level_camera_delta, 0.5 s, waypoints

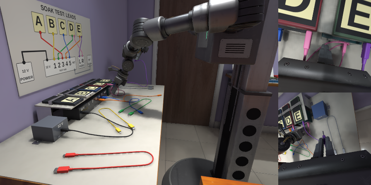R -16 98 1218, -43 87 -22, 16 31 94, 8. L -163 296 989, -46 88 9, 19 0 98, 0. Base. Camera 321, 0 29 96, 100 -2 0

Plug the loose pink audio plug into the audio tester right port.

R500500500500500500492 L521491504494514476521 B500500500
